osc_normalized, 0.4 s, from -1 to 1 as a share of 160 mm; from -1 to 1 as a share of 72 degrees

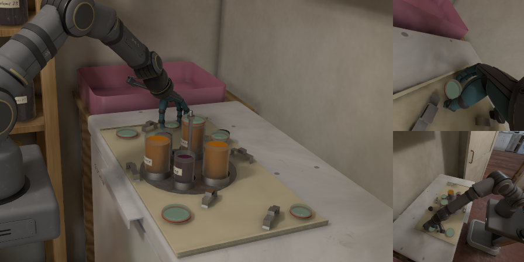R 553 317 24, 0 0 -100, 92 39 0, 57, tips 13 6 105, 18 74 105, 3 76 105. Base. Camera 71 -927 562, 38 84 -39, 92 -39 5

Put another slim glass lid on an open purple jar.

[0.000, 0.000, 0.000, 0.000, 0.000, 0.000, -0.19, -0.001, 0.031, 0.000, 0.000, -0.041, 0.000, 0.000, -0.046, 0.000, 0.000, 0.000, 0.000]
